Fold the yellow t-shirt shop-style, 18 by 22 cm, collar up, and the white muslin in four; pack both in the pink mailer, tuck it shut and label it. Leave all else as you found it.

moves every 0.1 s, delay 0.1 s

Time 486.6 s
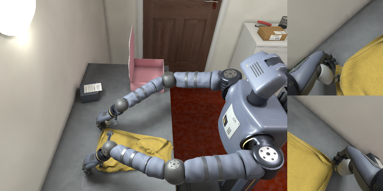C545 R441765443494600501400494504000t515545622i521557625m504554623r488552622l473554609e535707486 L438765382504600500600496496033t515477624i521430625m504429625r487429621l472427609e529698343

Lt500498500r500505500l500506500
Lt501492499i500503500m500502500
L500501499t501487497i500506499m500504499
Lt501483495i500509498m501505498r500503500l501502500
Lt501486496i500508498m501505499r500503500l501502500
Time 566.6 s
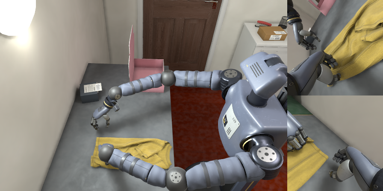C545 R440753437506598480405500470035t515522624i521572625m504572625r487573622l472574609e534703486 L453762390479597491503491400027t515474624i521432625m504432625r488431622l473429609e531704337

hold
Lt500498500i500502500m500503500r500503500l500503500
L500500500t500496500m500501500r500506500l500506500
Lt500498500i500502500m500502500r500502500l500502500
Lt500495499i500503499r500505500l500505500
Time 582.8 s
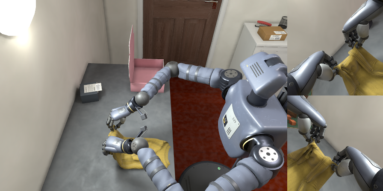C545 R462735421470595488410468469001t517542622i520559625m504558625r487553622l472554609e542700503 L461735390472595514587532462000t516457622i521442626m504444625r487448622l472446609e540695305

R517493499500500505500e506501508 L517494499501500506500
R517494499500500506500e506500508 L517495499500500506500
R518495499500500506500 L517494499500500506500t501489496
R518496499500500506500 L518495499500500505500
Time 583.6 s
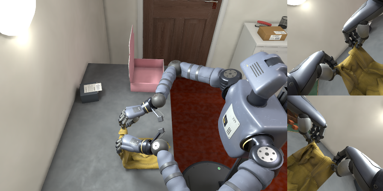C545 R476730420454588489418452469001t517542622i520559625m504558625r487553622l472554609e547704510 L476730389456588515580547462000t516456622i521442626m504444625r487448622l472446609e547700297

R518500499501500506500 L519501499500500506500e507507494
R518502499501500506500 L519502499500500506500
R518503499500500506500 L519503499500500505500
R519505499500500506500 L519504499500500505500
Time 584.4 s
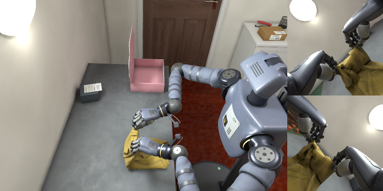C545 R492732419438578489427439469001t517542622i520559625m504558625r487553622l472554609e553711513 L492732388440579516570561462000t516456622i521442626m504444625r487448622l472446609e554708291

R517507499500500505500 L517508499500500505500
R516508499501500505500 L517507499500500505500e507509497
R516508499501500505500 L516508499500500505500e507508497
R516508499500500505500 L515509499500500505500
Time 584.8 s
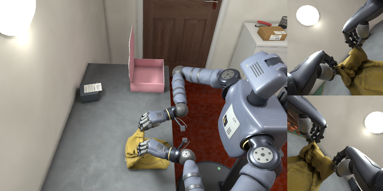C545 R500735419433573490432433469001t517542622i520559625m504558625r487553622l472554609e556717513 L499735388434574516565566463000t516456622i521441626m504444625r487448622l472446609e558714290

R515510499500500504500 L515509499500500504500
R514511499500500504500 L515510499500500504500
R514511499500500504500 L514511499500500504500
R513511499500500504500e505509499 L513512499500500504500
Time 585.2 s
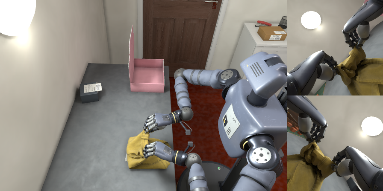C545 R506739419428568490437429469001t517542622i520559625m504558625r487553622l472554609e559722513 L506739387429569516560571463000t516456622i521441626m504444625r487448622l472446609e561718289

R513512499501500504500 L512512499501500504500
R512512499501500503500 L512512499501500503500
R511512499500500503500 L512512499500500503500
R511512499500500503500 L511512500500500503500e505506500
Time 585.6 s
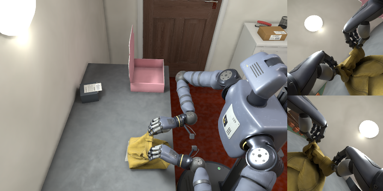C545 R512744418424564490441426468001t517542622i520559625m504558625r487553622l472554609e562726512 L511744387426565517556574463000t516456622i521441626m504444625r487448622l472446609e566724289

R511512499500500502500 L510512500500500502500
R509511499500500502500 L509512499500500502500
R509511499500500502500 L509512499500500502500
R509511499 L508511499
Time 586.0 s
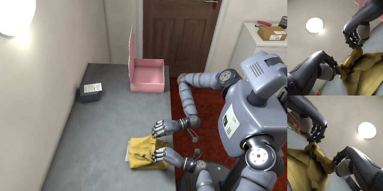C545 R516749418422561490444423468001t517542622i520559625m504558625r487553622l472554609e565730512 L516749387423562517553576463000t516456622i521441626m504444625r487448622l472446609e568727289

R508512500500500501500 L508511500500500501500
R507511500 L508511500
R507510500500500501500e502503498 L507510500500500501500
R505506500 L504506500
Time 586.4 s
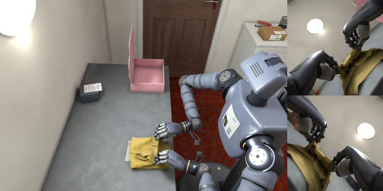C545 R520754418421560490445422468001t517542622i520559625m504558625r487553622l472554609e568734511 L519754387422560517552577463000t516456622i521441626m504444625r487448622l472446609e571730289

R501502500
hold
hold
hold
hold
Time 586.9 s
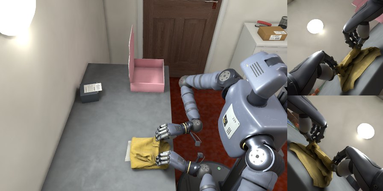C545 R521755418420559490446422468001t517542622i520559625m504558625r487553622l472554609e568734511 L520755387422560517551578463000t516456622i521441626m504444625r487448622l472446609e572730290

R502501500 L502501500
R504503500 L503503499
R505505500 L504505499
R505505500 L505505499
R505505500 L506505500
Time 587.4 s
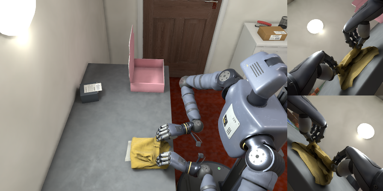C545 R522756418420559490446422468001t517542622i520559625m504558625r487553622l472554609e568734511 L521757386422560517551578463000t516456622i521441626m504444625r487448622l472446609e573731289

R505505500 L506506499
R506505500 L506505499
R506505500 L505504499
R505504500 L505504500
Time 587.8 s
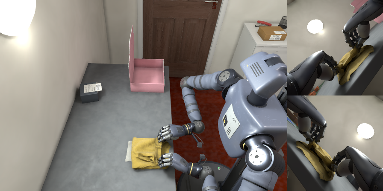C545 R524759418420559490446422468001t517542622i520559625m504558625r487553622l472554609e570736511 L524759386422560517551578463000t516456622i521441626m504444625r487448622l472446609e574732289

R504503499 L505504500
R503502499
hold
hold
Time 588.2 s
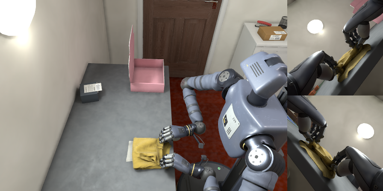C545 R526760418420559490446422468001t517542622i520559625m504558625r487553622l472554609e571737510 L526760386422560517551578463000t516456622i521441626m504444625r487448622l472446609e575733289

hold
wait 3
R500501500 L500501500500500499500
R500502500500500499500 L500502500500500498500
R500503500500500497500 L500503500500500498500
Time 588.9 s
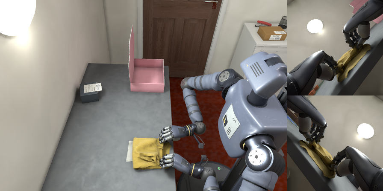C545 R526760418420560490446422468001t517542622i520559625m504558625r487553622l472554609e571737510 L526761386422561517552577463000t516456622i521441626m504444625r487448622l472446609e575733289

R500503500500500497500 L500503500500500498500
R500502500500500498500 L500503500500500498500e496498500
R500502501500500498500 L500502500500500498500
hold
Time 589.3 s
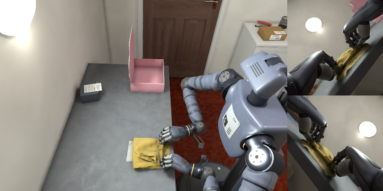C545 R526762418423563490443424468001t517542622i520559625m504558625r487553622l472554609e571737510 L526762386424563517554576463000t516456622i521441626m504444625r487448622l472446609e575733289

R500500500 L500501500
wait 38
R500501500
L500501500
R500502500 L500502500
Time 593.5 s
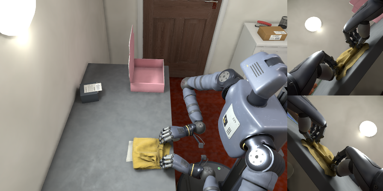C545 R526762418423563490442425468001t517542622i520559625m504558625r487553622l472554609e571737510 L526762386424563517555575463000t516456622i521441626m504444625r487448622l472446609e574733289

R500502500 L500502500
R500502501 L500502500
L500502500
L500502500
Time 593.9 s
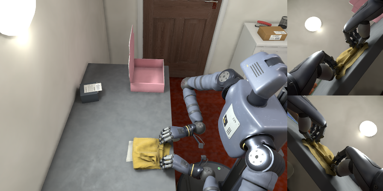C545 R526763418423563490442425468001t517542622i520559625m504558625r487553622l472554609e571737511 L526763386424563517555575463000t516456622i521441626m504444625r487448622l472446609e574733290

L500502499
R501501500 L501502499500500499500
R503501500 L503502499
R505501500500500499500 L504502500
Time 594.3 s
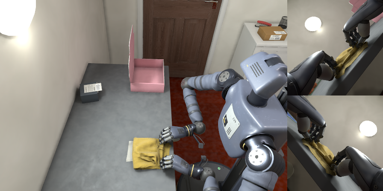C545 R526763418423563490442425468001t517542622i520559625m504558625r487553622l472554609e571737511 L526764386425564517555575463000t516456622i521441626m504444625r487448622l472446609e575733289

R505500499 L505501500
R505500499 L506501500499500499500
R506501500 L506501499
R506501500 L506501499
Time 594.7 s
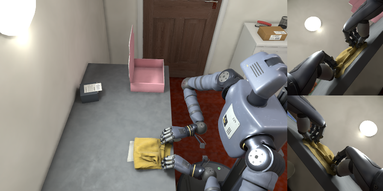C545 R528763418424564490442425468001t517542622i520559625m504558625r487553622l472554609e572738510 L528764386425564516556574463000t516457622i521441626m504444625r487448622l472446609e576733289

R506501500500500499500 L506501499500500499500
R506501500 L506502499
R506502500 L506502499
R506502500 L506501500
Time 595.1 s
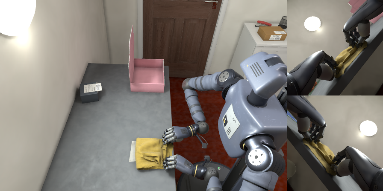C545 R531764418424565490441426468001t517542622i520559625m504558625r487553622l472554609e573739511 L531764386426565516556574463000t516457622i521441626m504444625r487448622l472446609e577734289

R506501500500500499500 L506501500500500499500
R506501500 L506501499
R506501500 L506502499
R506500499500500499500 L506502499500500499500
